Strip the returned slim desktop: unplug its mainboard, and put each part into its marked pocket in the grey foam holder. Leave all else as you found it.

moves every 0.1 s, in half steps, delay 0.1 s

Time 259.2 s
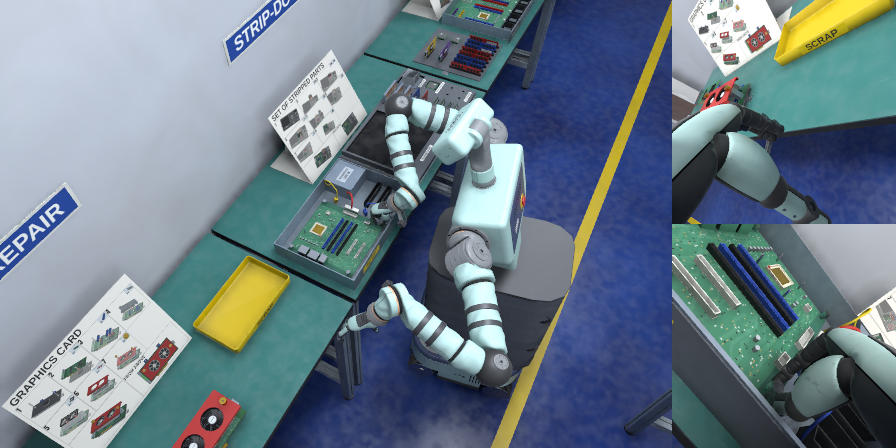C553 R518867527500600500408500538002t513528605i513550606m505536561e537790584 L498847417500600500598500518080t513510603i518411604m503410605e581821380

R504498499500472500500t501511496i502487495m500500497
R504498499500442500500m500500497
R504498501500414498500t502510497
R504498501498400500500i502487496m500500497
R504498501498396500500
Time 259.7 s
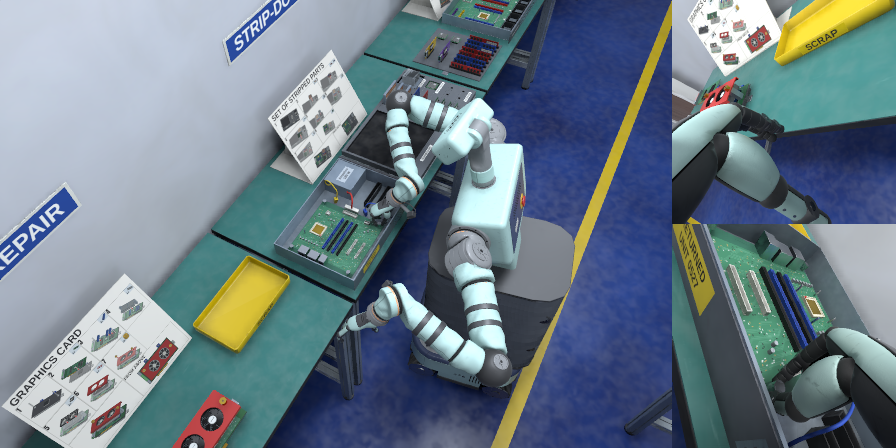C553 R518868526501600501401501488001t512529604i513550606m505536557e539798597 L498847417500600500598500518080t513510603i518411604m503410605e581821380

R504498501500396500500
R506500501498396500500m500500498
R506500501498398498500
R504500503498400500500
R502498502498400500500t503509497m500501499
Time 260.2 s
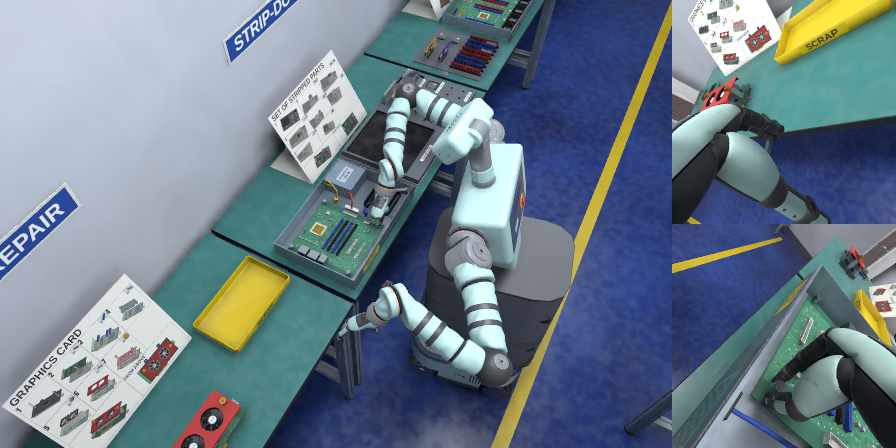C553 R518868527500600502455502411001t512530604i513550606m505537554e548806615 L498847417500600500598500518080t513510603i518411604m503410605e581821380

R502498500498400500500
R504498501498398498500
R504498501498396498500
R504498501498396498500
R504498501500398498500
